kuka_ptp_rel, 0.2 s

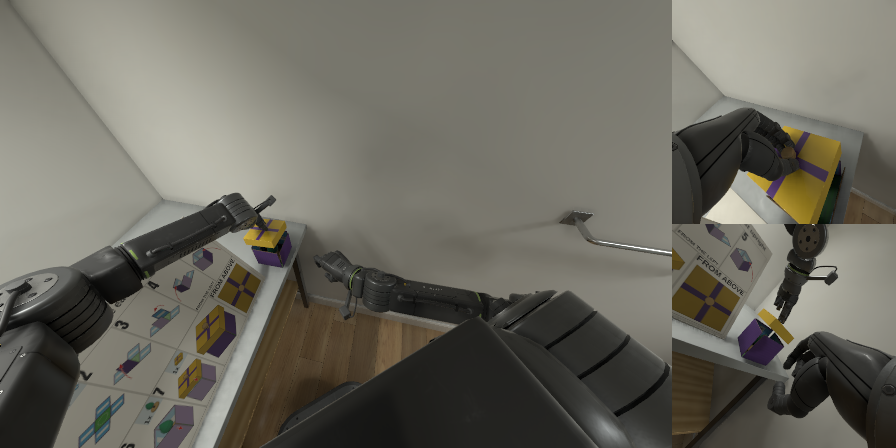R joints -3 49 -40 125 -21 -36 61, 432 -142 97, 47 17 -87, 81 30 50, 11, tips 14 23 90, 14 56 92, 5 36 62, -8 34 56, -18 33 50. L joints 76 12 -97 70 46 -56 96, 633 -29 138, 1 -32 -95, -96 -26 8, 12, tips 13 -26 105, 20 -50 106, 6 -51 106, -8 -34 50, -18 -34 45. Torso joints 779. Base. Head -26 49. Camera 125 -36 667, 59 -29 -75, -44 -90 0

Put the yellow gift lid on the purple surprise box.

R: GRIP(11.2)
L: PTP_REL {A1 -0.50, A2 0.13, A3 -0.09, A4 0.72, A5 -0.47, A6 -0.14, A7 0.51}
L: GRIP(0.0)
L: SET_middle({middle_x -0.9, middle_y 0.9, middle_z -1.2})
